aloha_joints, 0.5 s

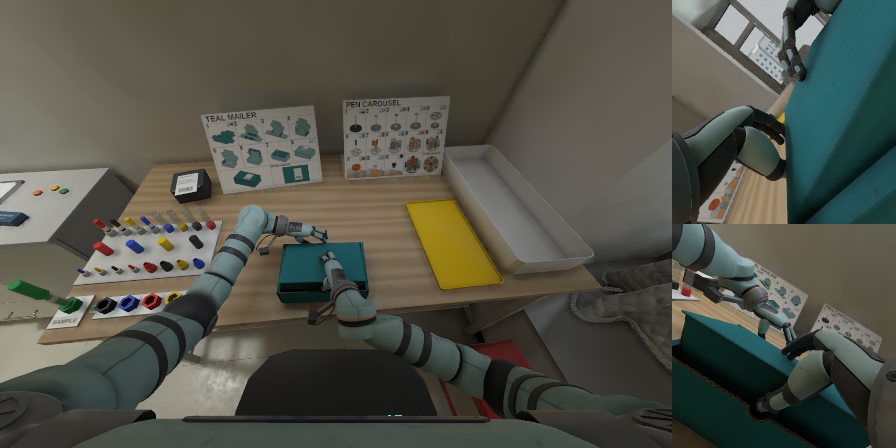R joints 15 18 -61 113 -10 -74 99, 367 36 97, 35 35 -87, 92 3 39, 69, tips 12 0 105, 18 81 105, 4 81 105. L joints 33 12 -10 58 110 -90 -64, 490 61 62, 6 -47 -88, 0 88 -47, 36, tips 13 -15 104, 18 -64 105, 4 -64 105. Torso joints 340. Base. Head 0 49. Camera 90 0 664, 62 0 -78, 0 -100 0
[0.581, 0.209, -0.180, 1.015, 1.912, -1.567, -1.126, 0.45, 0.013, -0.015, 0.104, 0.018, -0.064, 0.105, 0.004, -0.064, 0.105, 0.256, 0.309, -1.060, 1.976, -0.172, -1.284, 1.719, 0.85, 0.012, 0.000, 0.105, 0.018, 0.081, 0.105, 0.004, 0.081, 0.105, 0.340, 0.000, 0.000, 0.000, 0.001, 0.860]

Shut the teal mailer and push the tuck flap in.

[0.586, 0.208, -0.179, 1.005, 1.914, -1.569, -1.132, 0.45, 0.013, -0.015, 0.104, 0.019, -0.064, 0.106, 0.004, -0.064, 0.105, 0.253, 0.293, -1.039, 1.994, -0.087, -1.341, 1.675, 1.00, 0.012, -0.009, 0.104, 0.018, 0.089, 0.104, 0.004, 0.091, 0.105, 0.340, 0.000, 0.000, 0.000, 0.001, 0.860]
